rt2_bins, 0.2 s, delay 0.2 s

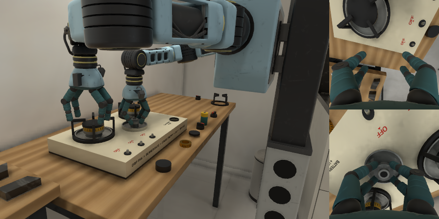R 398 106 86, 0 0 -100, 60 80 0, 21, tips 18 -19 130, 19 18 130, -19 19 130, -19 -20 130. L 388 334 162, 0 0 -100, -97 -26 0, 76, tips 19 46 131, 19 -46 131, -19 -46 131, -19 46 131. Base. Camera -76 765 361, 45 -85 -28, -88 -48 3

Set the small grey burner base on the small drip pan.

0 128 128 128 128 128 128 238 129 118 131 126 144 137 126 143 136 126 111 137 128 128 128 128 128 128 81 128 128 128 128 128 128 128 128 128 128 128 128 128 128 128
